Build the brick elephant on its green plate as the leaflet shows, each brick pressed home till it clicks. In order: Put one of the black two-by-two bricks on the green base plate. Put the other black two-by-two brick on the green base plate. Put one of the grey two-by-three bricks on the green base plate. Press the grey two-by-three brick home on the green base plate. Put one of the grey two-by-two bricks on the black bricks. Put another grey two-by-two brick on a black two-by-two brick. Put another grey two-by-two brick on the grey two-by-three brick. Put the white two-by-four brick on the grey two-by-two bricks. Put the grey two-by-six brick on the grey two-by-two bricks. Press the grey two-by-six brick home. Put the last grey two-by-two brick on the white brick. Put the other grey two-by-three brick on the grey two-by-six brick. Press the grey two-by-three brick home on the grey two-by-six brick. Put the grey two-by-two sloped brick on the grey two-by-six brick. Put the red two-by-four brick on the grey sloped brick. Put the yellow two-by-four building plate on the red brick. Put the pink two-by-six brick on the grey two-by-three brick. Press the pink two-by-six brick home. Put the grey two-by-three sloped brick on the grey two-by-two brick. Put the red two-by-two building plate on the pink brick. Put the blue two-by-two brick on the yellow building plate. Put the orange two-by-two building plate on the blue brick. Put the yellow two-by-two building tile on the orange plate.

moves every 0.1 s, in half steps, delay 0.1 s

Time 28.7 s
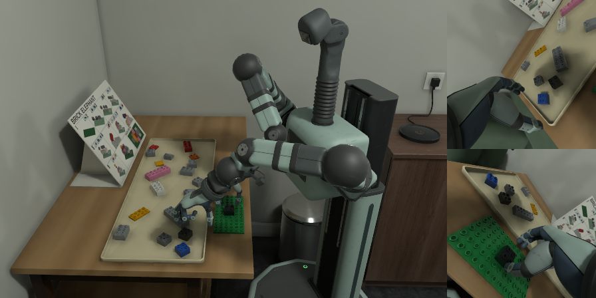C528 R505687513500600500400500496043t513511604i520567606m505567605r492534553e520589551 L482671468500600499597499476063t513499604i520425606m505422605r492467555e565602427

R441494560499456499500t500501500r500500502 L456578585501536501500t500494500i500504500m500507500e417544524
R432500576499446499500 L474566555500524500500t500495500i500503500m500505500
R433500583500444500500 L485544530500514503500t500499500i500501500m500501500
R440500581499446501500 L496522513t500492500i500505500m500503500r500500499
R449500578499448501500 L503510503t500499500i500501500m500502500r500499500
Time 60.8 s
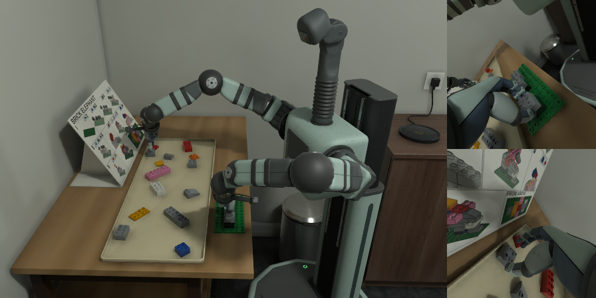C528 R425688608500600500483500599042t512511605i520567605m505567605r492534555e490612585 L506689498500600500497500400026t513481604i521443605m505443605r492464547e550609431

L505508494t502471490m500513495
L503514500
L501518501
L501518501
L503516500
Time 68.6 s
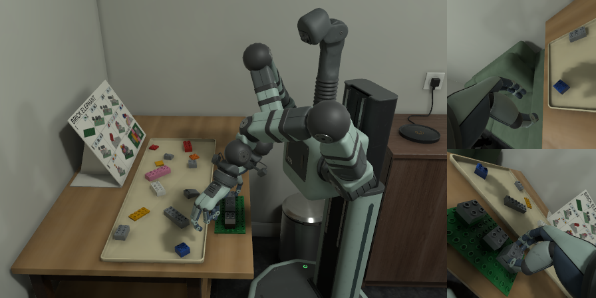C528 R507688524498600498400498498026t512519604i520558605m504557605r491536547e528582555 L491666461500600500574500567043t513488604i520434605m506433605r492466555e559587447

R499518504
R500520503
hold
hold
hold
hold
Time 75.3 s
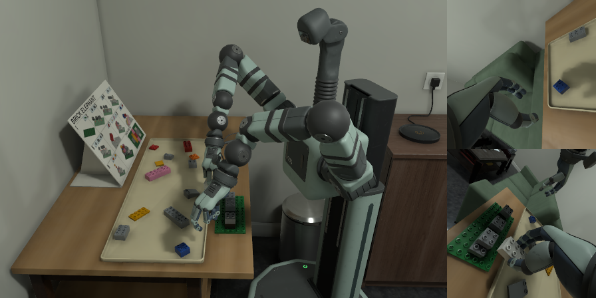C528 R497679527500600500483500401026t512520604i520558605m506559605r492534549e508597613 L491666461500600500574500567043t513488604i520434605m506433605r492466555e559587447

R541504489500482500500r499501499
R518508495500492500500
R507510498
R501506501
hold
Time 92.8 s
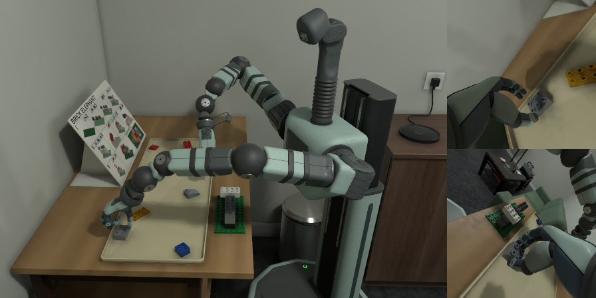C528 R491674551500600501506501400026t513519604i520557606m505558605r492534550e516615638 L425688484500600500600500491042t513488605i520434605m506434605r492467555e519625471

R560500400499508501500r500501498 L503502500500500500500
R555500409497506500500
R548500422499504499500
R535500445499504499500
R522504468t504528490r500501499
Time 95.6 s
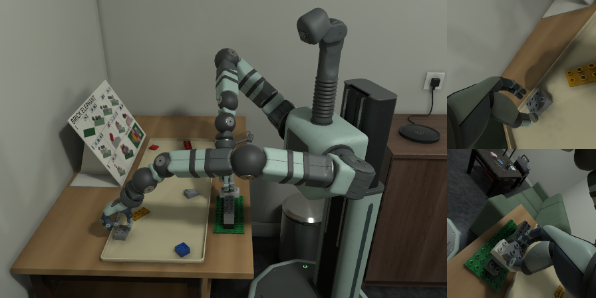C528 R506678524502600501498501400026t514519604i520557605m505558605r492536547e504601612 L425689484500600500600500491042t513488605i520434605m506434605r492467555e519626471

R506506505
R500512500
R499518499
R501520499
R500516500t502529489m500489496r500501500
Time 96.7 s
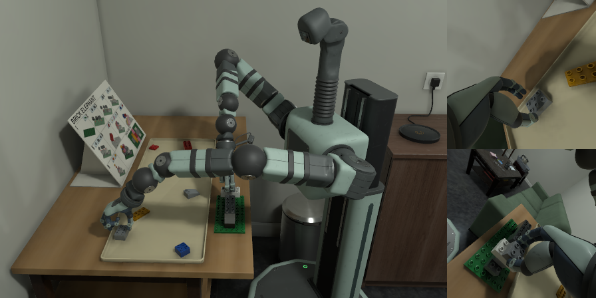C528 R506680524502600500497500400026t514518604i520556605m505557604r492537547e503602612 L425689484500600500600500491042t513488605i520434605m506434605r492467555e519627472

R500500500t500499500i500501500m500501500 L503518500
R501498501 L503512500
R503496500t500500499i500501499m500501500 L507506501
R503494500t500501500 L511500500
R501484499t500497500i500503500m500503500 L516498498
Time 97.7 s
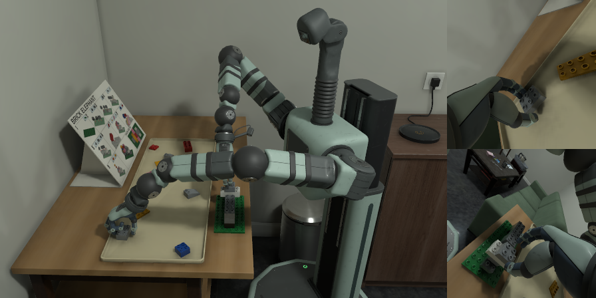C528 R505672526502600501492501400043t513511604i520566605m505567605r492535551e508599616 L428693484500600500600500491042t513488605i520434605m506434605r492467555e520626468

R433498586501556501500 Lt500494500i500505500m500505500
R428500594503564500500t500501500 L503504500m500505500
R425500597503566500500e529540557 Lt500495500i500505500m500505500
R423500597501566501500e516552548 L504502498t500495500i500505500m500505500
R423500597503568503500e505552538 Li500505500m500505500
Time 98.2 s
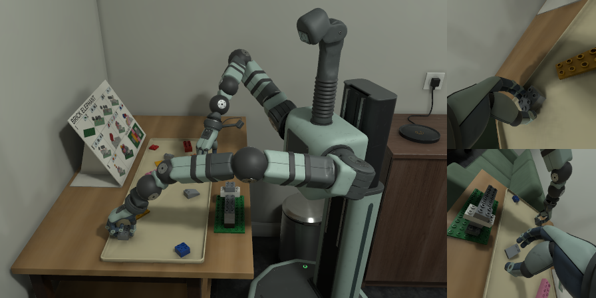C528 R486671549503600500443501418042t513512604i520567605m505567605r492534555e517609635 L428695484500600500600500490032t513483605i520438605m506439605r492467555e519627468

R421500599504568501500e502538524 Lt500499500i499500500m500501500
R421500599504568501500e505520515 Lt501489497i499504499m499505498r500499499
R421500599503568503500 L504498498t502478493i499509497m499509496r500500498
R423508597503566503500 L510490501t503471489i499513496m499513494r500500497
R423522597503566503500 L521474506t502473491
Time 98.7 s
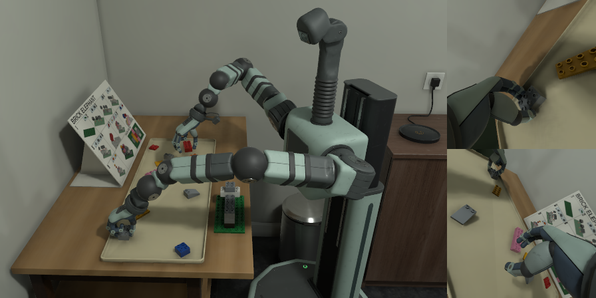C528 R464671576502600499405501468042t513512604i520567605m505567605r492534555e519618642 L428695484500600500600500490027t513480604i520440605m505441605r492466554e519627468

R427540593503564503500 L550444517500498500500t502473491i499514497m500514495r500500498
R435556584503558503500 L580418528r500500498
R455560562503542503500 L605408538501498501500t502473490r500500498
R473554538503526503500 L617414544501496501500
R488536516 L625438545r500500498
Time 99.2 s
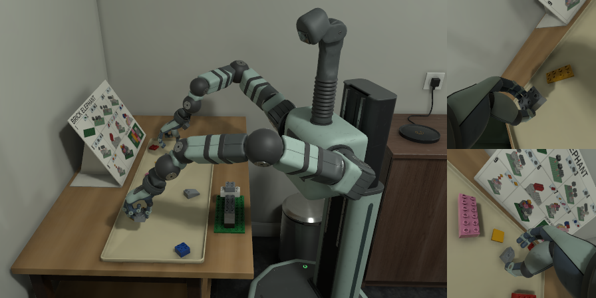C528 R446683599501600499402501521042t513512604i520567605m505567605r492534555e515620640 L443679490500600500600500492026t513480604i520441605m506441605r492466551e530608460

R497518503 L625468545500496497500
L623488544
R501500499 L622496546501496499500t503473490r500499498
L622498546
R501498499500502500500 L620498544500498500500
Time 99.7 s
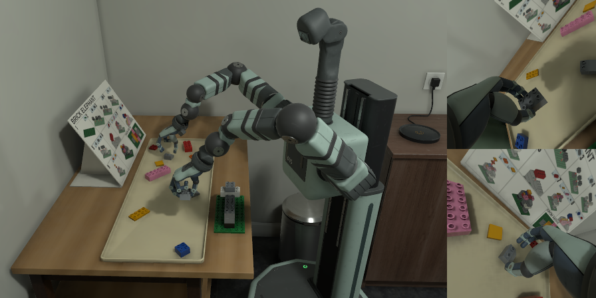C528 R444689602500600500404500526042t513512604i520567605m505567605r492534555e513622639 L477671502500600500600500496026t512479604i520441605m506441605r492466549e545591456

L616498543500498500500
L606500539501498499500i498514496r500499499
L574502526
L544504514500498497500
L521510506
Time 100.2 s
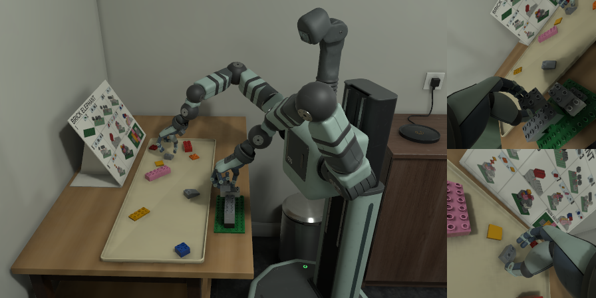C528 R444689602500600500404500527042t513512604i520567605m505567605r492534555e513621639 L505671512499600500600501498026t512479604i520441605m506441605r492465547e555582463

L509512503500500500500
L503508500
hold
L501500499
hold
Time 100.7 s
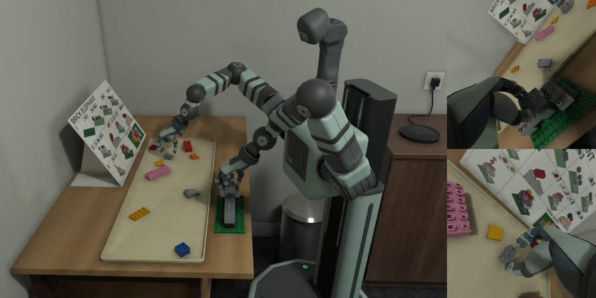C528 R444689602500600500404500527042t513512604i520567605m505567605r492534555e513621638 L508673513500600500600500498026t512479604i520441605m506441605r492464547e555581465

hold
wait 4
L503500497507500501500t504473490r499499500
L503502494516500501500
L503502491518498501500
L503502491518500501500e493522452
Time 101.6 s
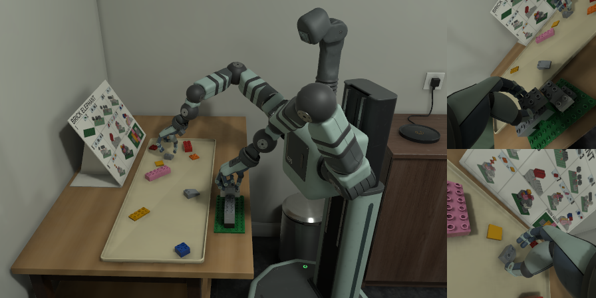C528 R444689602500600500404500527042t513512604i520567605m505567605r492534555e513621639 L507673513500600507600500498026t513479604i520441605m506441605r491464547e555582462

L503502494518500501500e493526452
L503504494517500499500
L503504494517500499500
L501504496516500501500
L503506497510500501500
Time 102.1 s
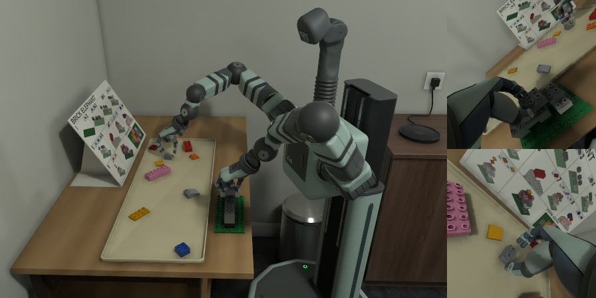C528 R444689602500600500404500527042t513512604i520567605m505567605r492534555e513621639 L507674512500597524600501499026t513479604i520441605m506441605r491464547e554588449

L504510498
R503498500 L503516500
L501518501
L500516503
L499512501
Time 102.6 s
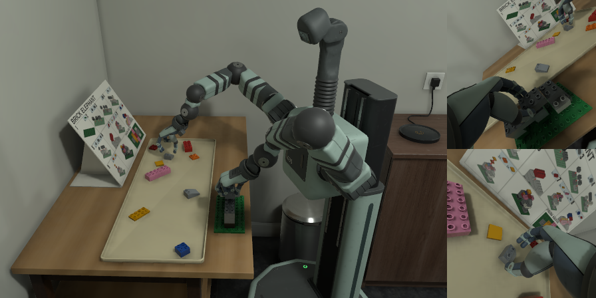C528 R444689602500600500404500527042t513512604i520567605m505567605r492534555e513621639 L507678512499596526600501499026t513479604i520441605m506441605r491464547e552591447

L503506500e484520488
L507502498e484528479
L503500497e488520486
L500500497
hold
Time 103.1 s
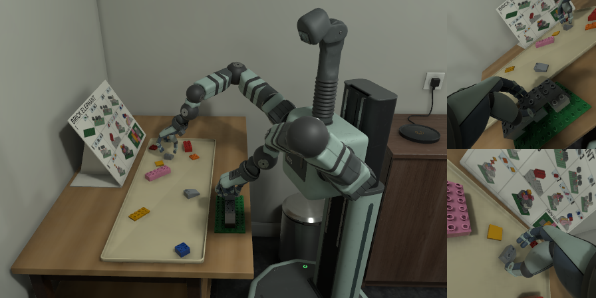C528 R444689602500600500404500527042t513512604i520567605m505567605r492534555e513621639 L507679512499596527600501499026t513480604i520441605m506441605r491464547e549595445

L503500500
L506500500e483526486
L507500498e474546475
L500500497e480536481
L497502497
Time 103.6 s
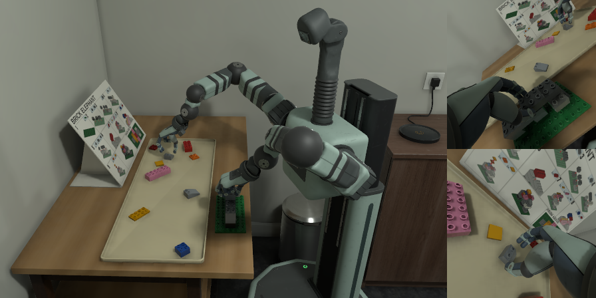C528 R444689602500600500404500527042t513512604i520567605m505567605r492534555e513621639 L508679513499596527600501498026t514480604i520441605m506441605r491464547e546600443

L499504499
L504508498
hold
hold
hold
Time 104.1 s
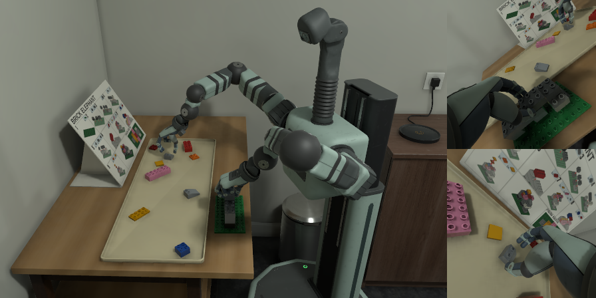C528 R444689602500600500404500527042t513512604i520567605m505567605r492534555e513621639 L507679512499596527600502499026t514479604i520441605m506441605r491464547e545602442

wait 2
L506504500t500486496i499507498m499507498
L506500500t500499500i500501500m500501500
L504500498t500501500i500499500m500499500
L504498498
Lt500500499i500499500m500499500
L503496500t500501500i500499500
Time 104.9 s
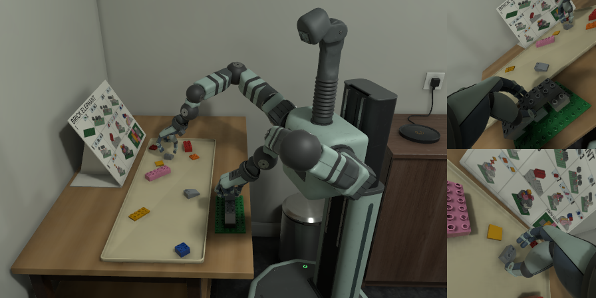C528 R444689602500600500404500527042t513512604i520567605m505567605r492534555e513621639 L507679512499596526600501499030t514481605i520439605m506439605r491464547e545602442

L503488500t500504500i500496500m500496500
L501482501t500504500
L500480500497500500500i500498500m500497500r500501501
L494482503492500500500i500501500m500501500r500501504
L483488506476500499500t499500500m500501500
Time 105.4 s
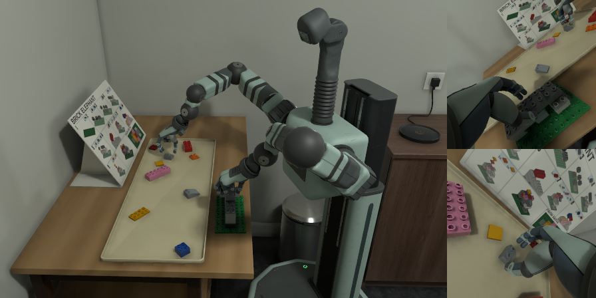C528 R444689602500600500404500527042t513512604i520567605m505567605r492534555e513621639 L507676512499597526600501499037t513485604i520435605m506436605r491464547e547600442

L472494509465500500500t499499500r501501504
L475498509467500500500r501501504
L486502506479500499500r500501504
L494506500490500499500r500501504
L500508497
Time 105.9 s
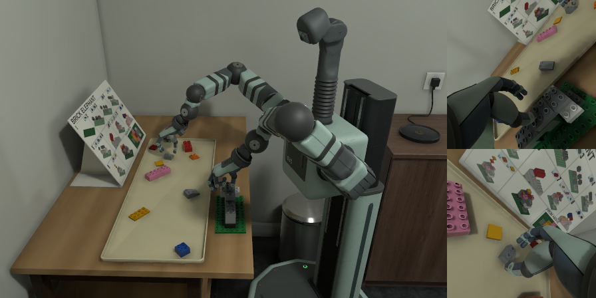C528 R444689602500600500404500527042t513512604i520567605m505567605r492534555e513621639 L501675514500600501600500498036t513485604i520437605m506437605r492466553e543592459

L503512497
L503516500
L503520500
L503520497
Lt501499501
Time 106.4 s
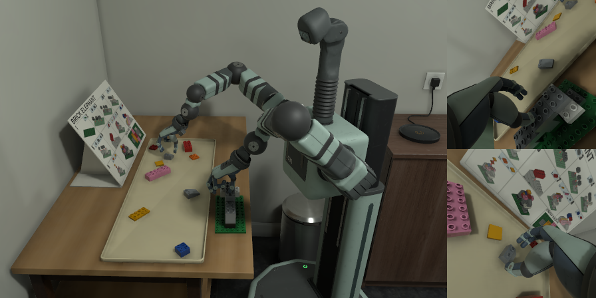C528 R444689602500600500404500527042t513512604i520567605m505567605r492534555e513621639 L501677514500600500600500498036t511485604i520437605m506437605r492466556e541593460

hold
L503520497499500501500t502499501
hold
Lt502498501
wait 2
R499506499 L504510496e493506502
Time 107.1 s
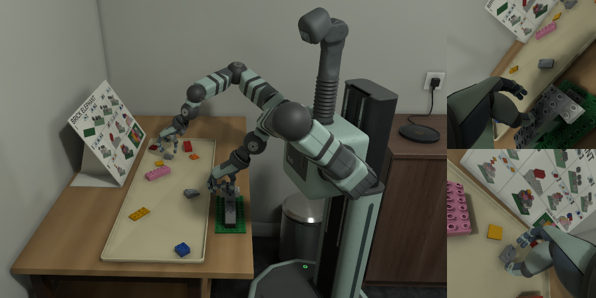C528 R444689602500600500404500527042t513512604i520567605m505567605r492534555e513621638 L501677514501600500600499498036t512485604i520437605m506437605r492466556e541593460

R499512499 L504500496t503498501e499502501
R500516497 L504492498e503498503
R504518498t500502500i499498500m500498500 L503484500
R506514500t500505500i499495500m500495500 L503478497t500499500
R503508500 L501474493500502503500t499501499
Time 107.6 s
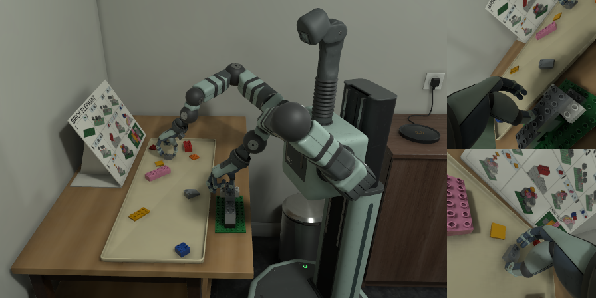C528 R444693601500600500404500527042t513512604i520567605m505566605r492534555e512622638 L501675514501600500600499498034t514484605i520437605m506437605r492466556e542593459

R501506499t500505500i500496500m500495500 L491458475500510500500t498501499
Rt500504500i500496500m500495500 L479446453500518500500
Rt500504500i500496500m500495500 L468456423500528500500
Rt500504500i500496500m500495500 L457474402500536500500
Rt500499500i500498500m500501500 L451490394500540500500
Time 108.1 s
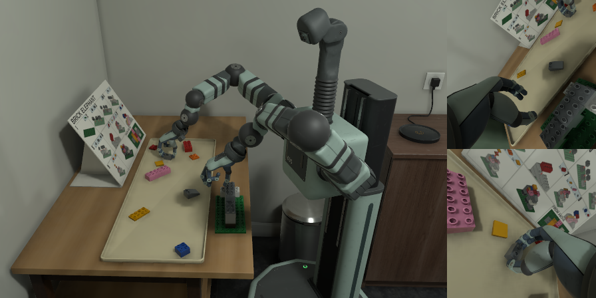C528 R444694601500600500404500527030t513518604i520560605m505560605r492534555e512623638 L496665504500600500599500485035t513484604i520437605m506437605r492466556e551594444

R503498500t501510498i500496499m500495498 L450498393500542500500e533568418
R506490497500496500500t502521494i499492498m499490496r500500498 L450500393500542500500
R510476490500488500500t503529490i499488497m499486495 L453502395499540501500
R519446471500472500500r500500497 L460500408499536501500
R531420452500456500500i499486496m500486494 L466500425499530501500
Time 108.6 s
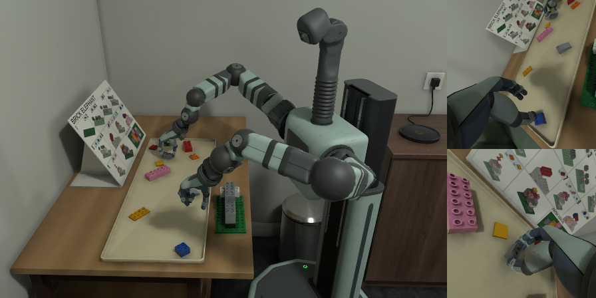C528 R444692600500600500403500523026t513520604i520559605m505558605r492534554e513623639 L482663475500600501586500450035t512484604i520437605m506437605r492466556e560610424

R539410438499442501500t502527491r500500498 L479498453499520501500
R543416431500434500500r500500498 L491500478499510501500
R546440428500432500500 L498500493
R546468428499432499500m499486495r500500498
R546488428499430499500
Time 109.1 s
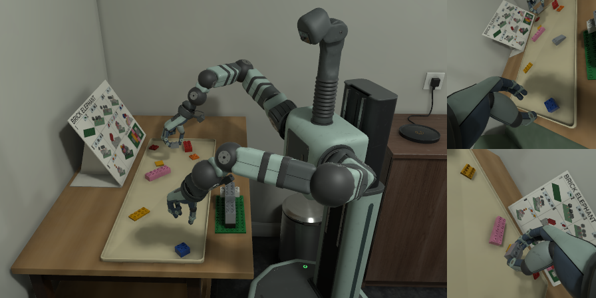C528 R455672584500600501405500470026t513520604i520558605m506558605r492534551e520620643 L476663464500600500577500436035t512484604i520437605m506437605r492466556e559611424

R544496426499430499500r500501498
R544498426500432500500
R546498428499432501500
R546498428497432500500
R546500428499432499500r500501499
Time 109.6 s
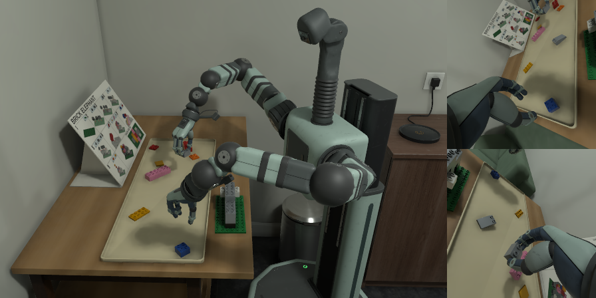C528 R467670564500600501444500417026t513520604i520558605m506558605r492535548e518618640 L476663464500600500577500436035t512484604i520437605m506437605r492466556e559611424

R546500428500432500500
R546498428500432500500e460476449
R544498429499432499500
R546500428499432499500 L503498500
R546498428499432499500
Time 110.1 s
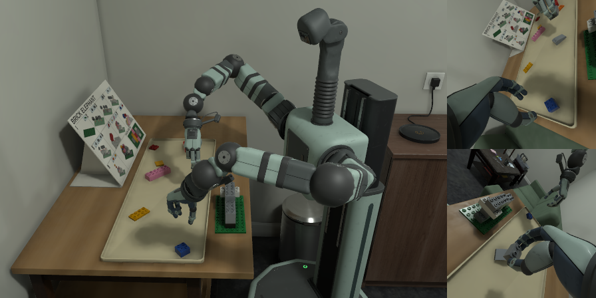C528 R479670544500600501506501400026t513520604i520558605m506558605r492536547e508611628 L476663464500600500577500436035t512484604i520437605m506437605r492466556e559611424

R546498428500432500500
R546500428499432501500
R546500428497432500500
R544498429499432499500
R544498429500432500500
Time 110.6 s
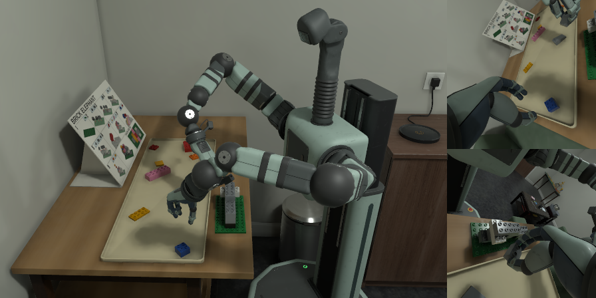C528 R491670524500600500566500425026t513520604i520558605m506558605r492536547e499603604 L476663464500600500577500436035t512484604i520437605m506437605r492466556e559611424

R544500429500432500500
R544500429499432501500
R543500433499436501500
R539504441500444500500
R528520458499460499500
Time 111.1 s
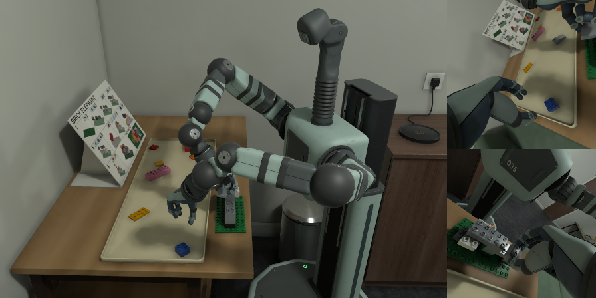C528 R503670504500600500598500480026t513520604i520558605m506558605r492536547e500599571 L476663463500600500577500436035t512484604i520437605m506437605r492466556e559611424

R518532475499476499500
R507528493499488501500
R503518500
R503508503
hold
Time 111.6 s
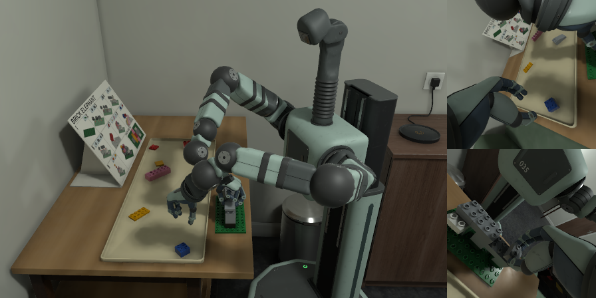C528 R507677497500600500600500502026t513520604i520558605m506558605r492536547e502601558 L476663463500600500577500436035t512484604i520437605m506437605r492466556e559611424

hold
R500498503
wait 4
R500500506 L500498506
hold
hold
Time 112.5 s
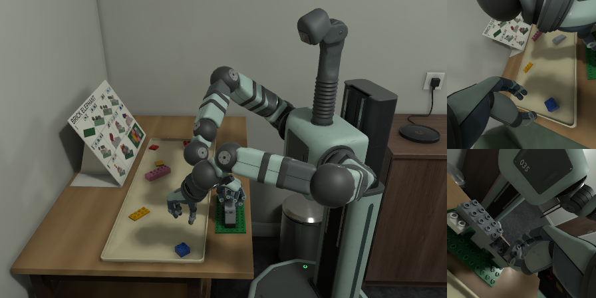C528 R507677497500600500600500502026t513520604i520558605m506558605r492536547e502601558 L476663464500600500577500436035t512484604i520437605m506437605r492466556e559611424

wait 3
Rt504527490r500501499
hold
hold
R503500503500498497500
R504502501
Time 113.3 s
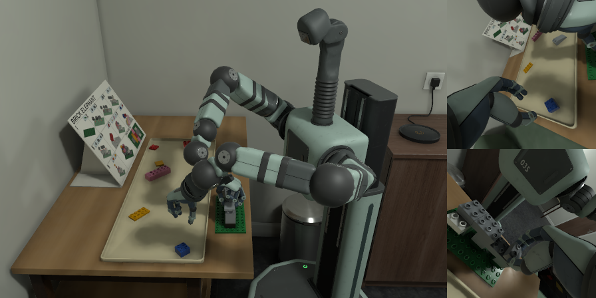C528 R507677497500600500600500502026t514520604i520558605m506558605r492537547e502601558 L476663464500600500577500436035t512484604i520437605m506437605r492466556e559611424

R501506501500498497500
R500508503
R504504501
R507500498
R504500504t501527490m499487495
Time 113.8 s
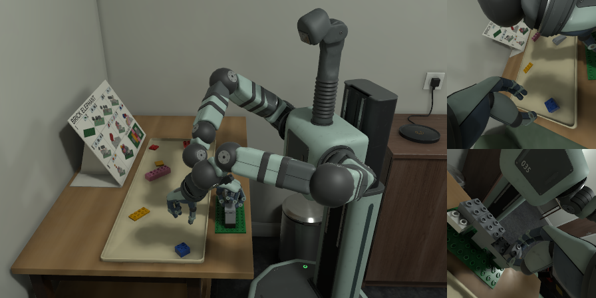C528 R507678497502600500600498503026t515520604i520558605m506558605r492537547e502603557 L476663464500600500577500436035t512484604i520437605m506437605r492466556e559611424

R500500508
R497500506
R496500499
R503500497
R508498500
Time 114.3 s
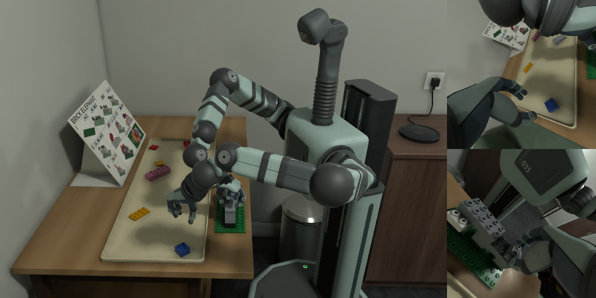C528 R507678497502600500600498503026t514520604i520558605m506558605r492537547e502603557 L476663464500600500577500436035t512484604i520437605m506437605r492466556e559611424

R504498504
R496500507
R497506506
R501512501
R503516500
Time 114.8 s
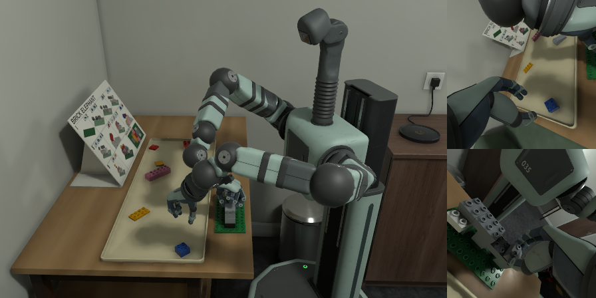C528 R507679497502600500600498503026t513520604i520558605m506558605r492537547e501603558 L476663464500600500577500436035t512484604i520437605m506437605r492466556e559611424

R503520500
hold
hold
R501514501
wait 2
Lt500501500i499499500m500501500
Lt500506501i498492501m499509496
Lt500515501i496483501m498519483
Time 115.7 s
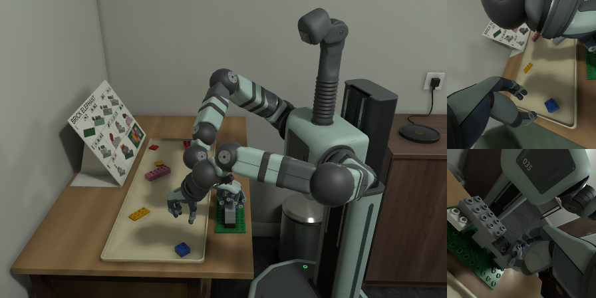C528 R507680497502600500600498503025t514519604i520558605m506557605r492537547e501603557 L476663464500600500577500436035t512485604i520437605m506437605r492466556e559611424

Lt500521500i495481500m499525467
Lt500521498i495483498m501518463
Li496490497m501507475
hold
Lm500500496
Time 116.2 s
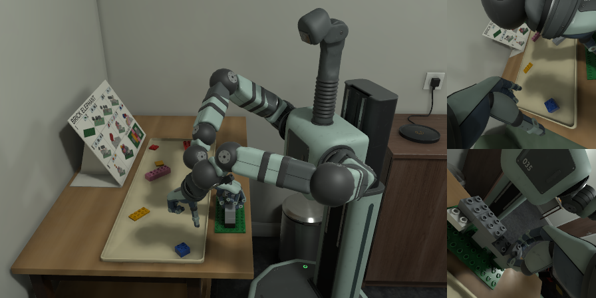C528 R507680497502600500600498503025t514519604i520558605m506557605r492537547e501603557 L476663464500600500577500436057t512508604i514414605m505463567r492466556e559611424

hold
R501510501t501515497i499494499m499493498
R501504501t500499500i500499500m500499500
R501500501i500501500m500501500
R501498501
R501496501t500500499i500501500m500501500
Ri500501500m500501500
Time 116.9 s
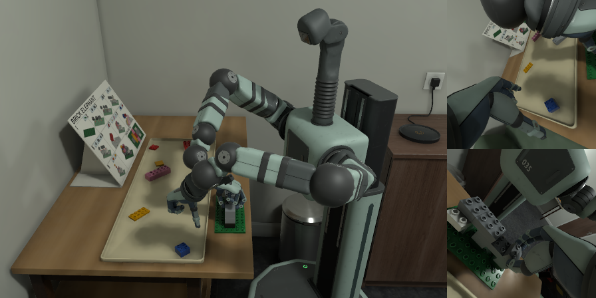C528 R507679497502600500600498503029t514517604i521559605m506559605r492537547e501603557 L476663464500600500577500436059t512511603i513414605m505463563r492466556e559611424

R503490503t500496500i500505500m500505500
R503480503t499492500i500508500m500508500r500499504
R502470507500502500500t499490500i500511500m500511500
R498462514500504500500t499490500i499512500m500511500r500499504
R488466536500510500500t500490500i499512500m500511500r500499504
